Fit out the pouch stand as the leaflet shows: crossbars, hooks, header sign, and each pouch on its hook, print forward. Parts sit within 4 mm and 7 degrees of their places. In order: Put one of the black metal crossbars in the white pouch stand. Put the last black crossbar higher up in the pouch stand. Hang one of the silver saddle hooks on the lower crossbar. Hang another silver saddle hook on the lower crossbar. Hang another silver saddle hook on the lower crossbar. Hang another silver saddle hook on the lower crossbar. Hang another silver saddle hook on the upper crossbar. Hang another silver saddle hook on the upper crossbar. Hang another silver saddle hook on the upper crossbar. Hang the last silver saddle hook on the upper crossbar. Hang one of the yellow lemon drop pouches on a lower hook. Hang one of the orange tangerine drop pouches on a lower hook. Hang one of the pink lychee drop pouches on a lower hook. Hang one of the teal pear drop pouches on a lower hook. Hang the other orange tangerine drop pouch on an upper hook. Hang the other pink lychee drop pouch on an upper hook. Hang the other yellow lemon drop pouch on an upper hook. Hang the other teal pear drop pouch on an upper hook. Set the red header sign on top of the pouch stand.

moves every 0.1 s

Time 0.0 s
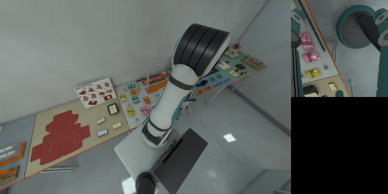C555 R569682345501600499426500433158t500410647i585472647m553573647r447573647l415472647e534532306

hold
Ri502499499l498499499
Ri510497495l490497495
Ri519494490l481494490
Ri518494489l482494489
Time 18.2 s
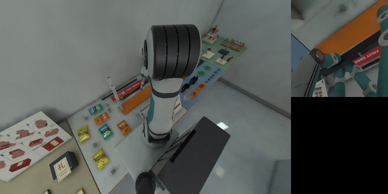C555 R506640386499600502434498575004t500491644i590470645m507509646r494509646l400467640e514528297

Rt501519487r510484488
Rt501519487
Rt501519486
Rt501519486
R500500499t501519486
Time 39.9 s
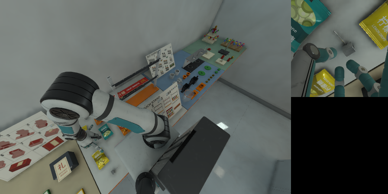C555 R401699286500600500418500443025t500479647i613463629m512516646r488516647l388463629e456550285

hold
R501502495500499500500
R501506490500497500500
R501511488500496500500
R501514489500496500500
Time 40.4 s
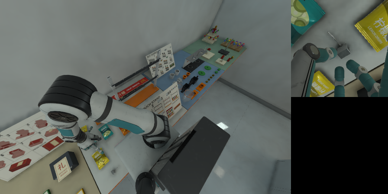C555 R401702283500600500420500440025t500479647i613463629m512516646r488516647l388463629e454552284

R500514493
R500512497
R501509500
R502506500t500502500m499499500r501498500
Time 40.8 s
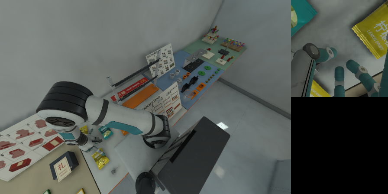C555 R401707281500600500421500438025t500479647i613463629m512516646r488516647l388463629e451556283

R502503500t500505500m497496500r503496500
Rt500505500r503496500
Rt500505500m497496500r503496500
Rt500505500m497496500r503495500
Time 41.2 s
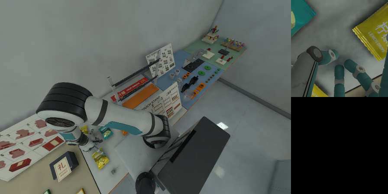C555 R401708281500600500421500438015t500485647i613463629m509513647r491512647l388463629e450556283

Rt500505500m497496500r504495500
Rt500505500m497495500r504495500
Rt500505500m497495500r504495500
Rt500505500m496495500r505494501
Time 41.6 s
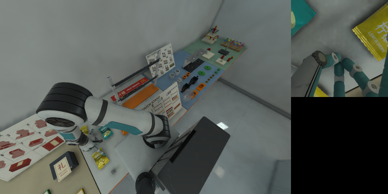C555 R401708281500600500421500438004t500491647i613463629m507508648r494507648l388463629e450556283

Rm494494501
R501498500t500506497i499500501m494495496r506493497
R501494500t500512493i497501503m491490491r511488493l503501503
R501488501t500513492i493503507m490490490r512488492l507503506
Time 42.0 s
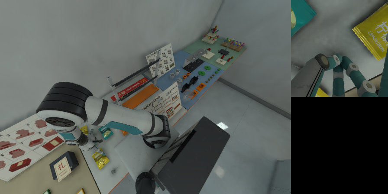C555 R401707281500600500421500438000t500494647i612463630m506505649r494504650l388463630e451556283

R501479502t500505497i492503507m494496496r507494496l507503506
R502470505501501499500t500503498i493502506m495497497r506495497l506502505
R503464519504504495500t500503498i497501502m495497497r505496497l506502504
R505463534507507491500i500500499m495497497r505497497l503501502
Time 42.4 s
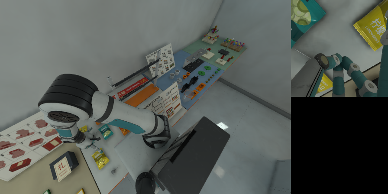C555 R401696285503600502420504440000t500494647i604466637m507505648r494504650l396467637e457549284

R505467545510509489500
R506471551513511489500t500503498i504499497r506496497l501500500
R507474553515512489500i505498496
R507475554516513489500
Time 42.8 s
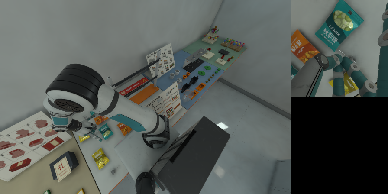C555 R404683306520597517414526456000t500494646i602467638m507505648r494505651l399467638e460547289

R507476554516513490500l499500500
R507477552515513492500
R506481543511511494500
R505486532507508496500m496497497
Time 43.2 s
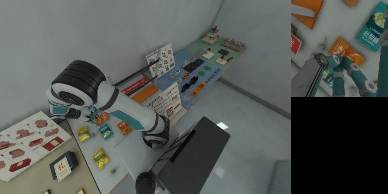C555 R407674327535589530412542478000t500494646i603466638m507505648r494505651l398467638e459549295

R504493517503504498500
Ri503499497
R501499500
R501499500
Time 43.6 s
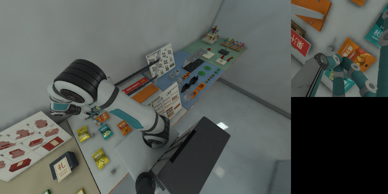C555 R408672331538587530412544482000t500494646i603466638m507506648r494505651l398467638e459549296

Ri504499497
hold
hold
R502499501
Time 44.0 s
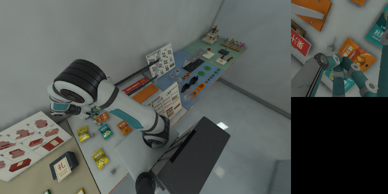C555 R408672331538587531412544482000t500494646i605466636m507506648r494505651l398467638e459549296

hold
hold
hold
R496508491495496503500t500501499i502500499m497498498r504497498l499499499
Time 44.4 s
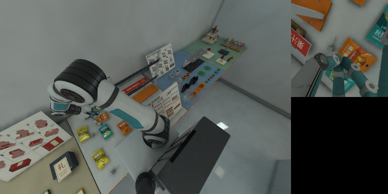C555 R408672332538587531412545482000t500494646i605466636m507506648r494505651l398467638e459549297

R489518481489491505500t500494500i504499497m500503499r500503499l495498496
R482528471484486509500t500487500i504499496m505509499r495510498l491497492
R477536464481482512500t500486500i505498495m506511499r494512498l490497492
R475539460481481515500r492514500
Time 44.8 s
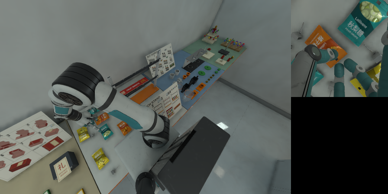C555 R398686318520597514415524454019t500481646i607465634m511514646r490513648l388464630e456551296

R475538460483482516500i504499497r496507498
R480531467487486514500m501502500
R486522477492490511500i504499496
R493511488496495507500t500501500i503499497
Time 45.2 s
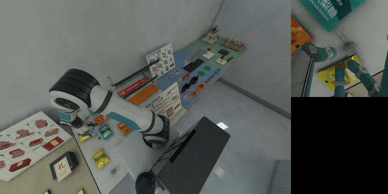C555 R390698306503600501422503437026t500478646i611464631m513517646r488517646l387463629e452555295

Rm499500500r500499500
hold
hold
hold
R502502494
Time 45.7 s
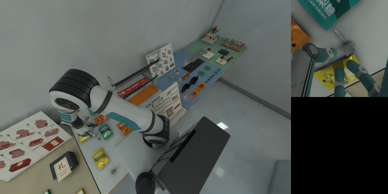C555 R389699305500600500423500436025t500480646i613464629m512517646r488517646l387463629e452556295

R502506489
R502510487
R502513488
R502514492
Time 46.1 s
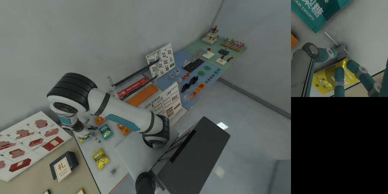C555 R390703300500600500423500436025t500480646i613464629m512517646r488517646l387463629e449558293

R502513498
R501509500
R501506500m499499500r501499500
R501502500t500504500m497496500r503497500
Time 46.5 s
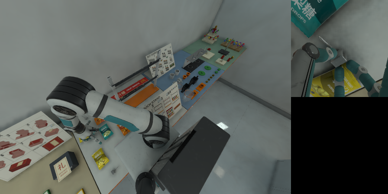C555 R390708299500600500423500436025t500480646i613464629m512516646r488516646l387463629e447561292

Rr503497500
Rt500504500m497496500r503496500
Rt500504500m497496500r503496500
Rt500504500m497496500r503496500
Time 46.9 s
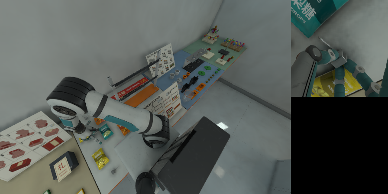C555 R390708299500600500423500436016t500484646i613464629m509513647r491513647l387463629e447561293

Rt500502499m499498499r501498499
Rt500508495i496501503m496493495r504493495l502501502
Rt500514490i494502505m492489491r507489491l505502505
Rt500516490i494502505m492488491r508488491l508502507
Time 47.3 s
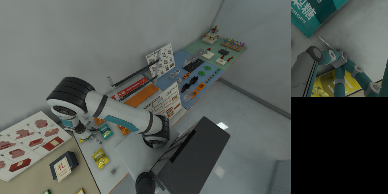C555 R390708299500600500423500436011t500485646i609465632m507511646r493511646l389464631e447561293

Ri494502505r507489493l508502506
R501495500i494502505l507502506
R501489500i494502504l505502504
R502481500i494502504l506502504
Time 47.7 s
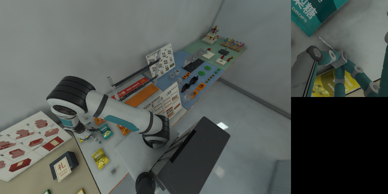C555 R390706299500600500423500436011t500485645i602467638m507511646r493511646l398467638e448560292

R503473502500501500500i493502504l504501502
R506467513499506497500i493502504m494488493
R510464525498511494500i493502504l503501502
R514467535497516491500i494502503l506502503
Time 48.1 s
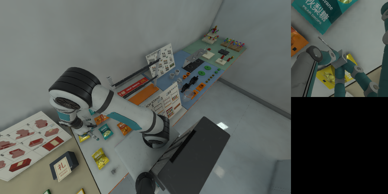C555 R392693305504600498418502443011t500485645i594469642m507511646r493511646l402468641e455553295

R517471541497519490500i495502503l505502503
R519474544496521490500
R519476543496521490500m494488492l503501501
R516480535497518492500
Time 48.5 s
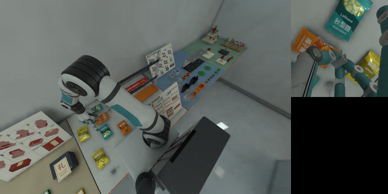C555 R400682322517598489406513469011t500485645i590471645m507511646r493511646l408470644e459550304

R512486525499513495500
R507492513500507497500r506488493l502500501
hold
hold
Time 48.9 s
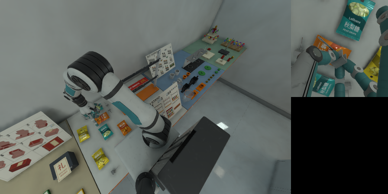C555 R403678329520597486403517481011t500485645i589471645m507510646r493511646l411471645e461550308

hold
hold
B494497500
B485491500
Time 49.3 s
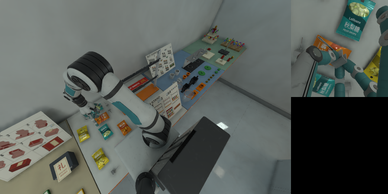C555 R403679329520597486403518481011t500485645i589471645m507510646r493511646l411471645e462550307

B474484499
B464478499
B456473498
B451469498
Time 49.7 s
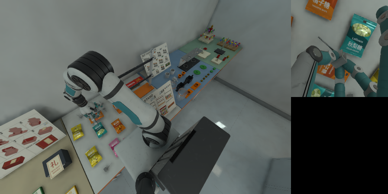C555 R404678329520597486403517481011t500485645i589471645m507510646r493511646l411471645e462550307

B447467498
B445467498
B446467498
Rm495488493r505488493 B449469499
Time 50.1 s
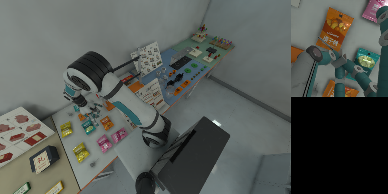C555 R403678329520597486403517481011t500485645i589471645m507510646r493511646l411471645e461550308

B454472499
B461476499
B470481499
B480487499
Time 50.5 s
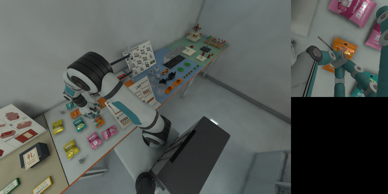C555 R402678329520597486403517481011t500485646i589471645m507510646r493511646l411471645e460550308

R500500501 B490494499
hold
hold
hold
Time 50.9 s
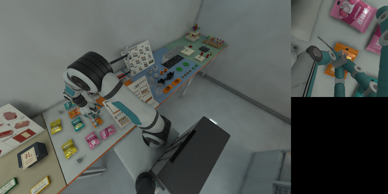C555 R403679329520597486403517481011t500485646i589471645m507510646r493511646l411471645e461550308

hold
hold
hold
hold
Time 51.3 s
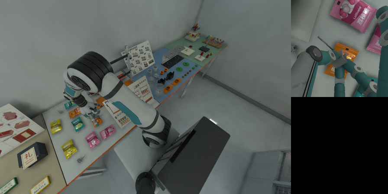C555 R403678329520597486403517481011t500485646i589471645m507510646r493511646l411471645e461550308

R506495511500505499500m496487492r504488492
R512490525500512497500
R518485540501520497500
R523483550501526497500
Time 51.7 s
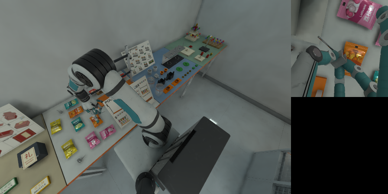C555 R406676336521596484402520493011t500485646i589471645m507510646r493510645l411471645e464550312

R527483555501528498500
R530485555502526500500
R532486554504521503500
R533487553504517505500
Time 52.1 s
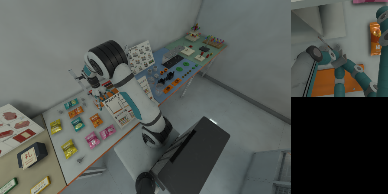C555 R419669362513597479408520534011t500485646i589471645m507510646r493510645l411471645e473547321

R534489553505513506500
R535490553506511506500
R535490552507511507500
R536490551508510507500
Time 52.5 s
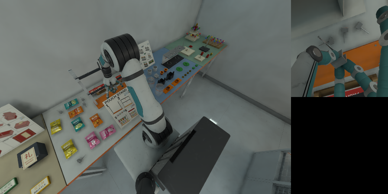C555 R431665382502599484414510550011t500485646i589471645m507510646r493510645l411471645e484545326

R536490551510510507500t500516490m496488493r504488494
R536490551511510507500
R535490550512510507500
R534490551513510507500
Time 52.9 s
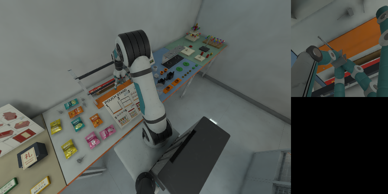C555 R446661405489599498423493563011t500485646i589471645m507510646r493510646l411471645e493543330

R531490552513509507500
R525490550512509506500
R510493542509506504500
R496496532505503502500
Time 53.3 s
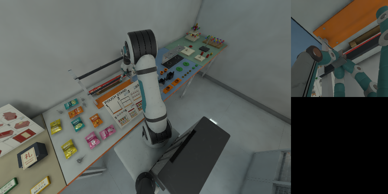C555 R457657429480596518434473570011t500485646i589471645m507510646r493510646l411471645e498545334

R489498520
R491499511
R495499504
R499499500501500500500
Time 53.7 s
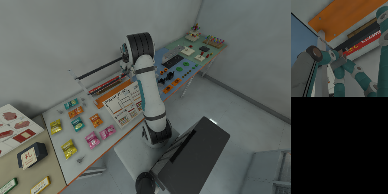C555 R454657435480596520434472570011t500485646i589471645m507510646r493510646l411471645e496549338

hold
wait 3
R500499499
hold
R500499498t500517489m497488493r503488493
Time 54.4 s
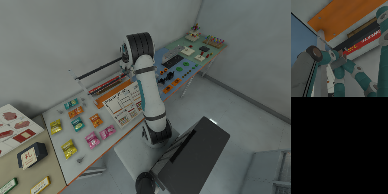C555 R453657435480596521434472570011t500485646i589471645m507510646r493510646l411471645e496548338

hold
hold
hold
R501500500t500514492m499489495r501490495
R500502501501501499500t500512493m500491496r500491496
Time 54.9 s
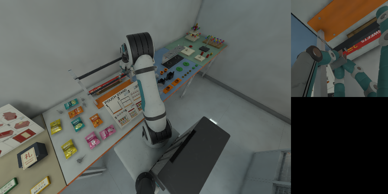C555 R453657435480596521434472570011t500485646i589471645m508510646r492511646l411471645e496548337

R500504502t500511494m501492497r499493497
R500504502t500510495m501493498r499494498
R500504502t500509495m501494498
R500504501501501500500m501494498r498494498
